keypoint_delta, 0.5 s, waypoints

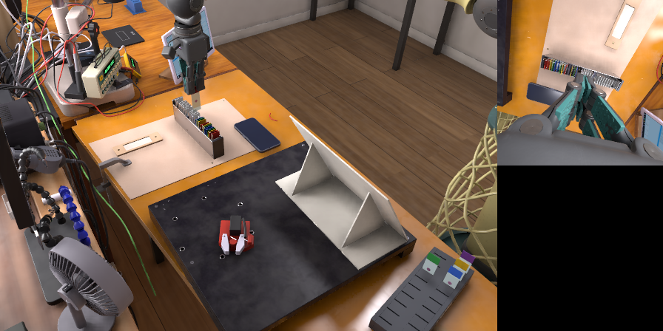R -146 646 1033, 1 100 0, -58 0 82, 0. Base. Camera 824, 0 67 74, 100 1 0

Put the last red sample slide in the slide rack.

R502513499496500503501500495 B500500500
